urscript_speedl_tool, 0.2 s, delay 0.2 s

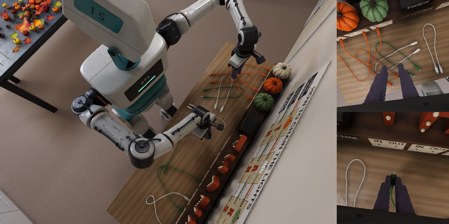R 119 1046 220, 21 97 -15, -59 0 -81, 11. L 259 892 498, 4 100 -5, -69 0 -72, 26. Base. Camera 1123, -8 94 32, 100 9 0

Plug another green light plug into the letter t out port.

speedl(in_tool([0.025, -0.002, 0.043, 0.00, 0.00, 0.00]), a=5) # right
rq_move(255) # right
speedl(in_tool([0.000, 0.000, 0.000, 0.00, 0.00, 0.00]), a=5) # left
rq_move(204) # left
set_base([0.000, 0.000, 0.00])
